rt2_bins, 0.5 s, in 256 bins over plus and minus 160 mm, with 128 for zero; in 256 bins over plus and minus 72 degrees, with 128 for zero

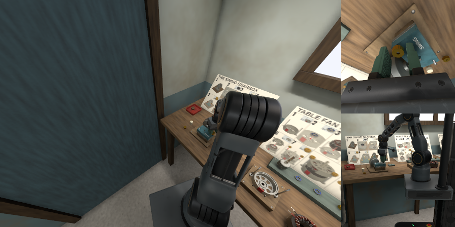R 360 -245 95, 0 0 -100, 19 98 0, 31. Base. Camera 20 141 650, 70 -22 -68, -30 -95 0

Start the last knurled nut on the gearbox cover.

0 156 150 150 128 128 200 160 128 128 128
